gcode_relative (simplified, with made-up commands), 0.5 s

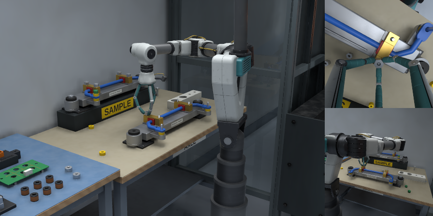R 459 -115 935, 0 0 -100, 22 98 0, 21, tips 0 -17 199, 15 8 199, -15 8 199. Base. Camera -466 1726 1648, 40 -86 -32, -91 -42 0

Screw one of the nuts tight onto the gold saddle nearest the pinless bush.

G91 G1 X-0.6 Y0.0 Z0.3 A0.0 B0.0 C0.0 S34.9
M100 (thumb) 0.0 -7.2 0.3
M100 (index) 6.1 3.3 0.4
M100 (middle) -5.4 3.5 0.2
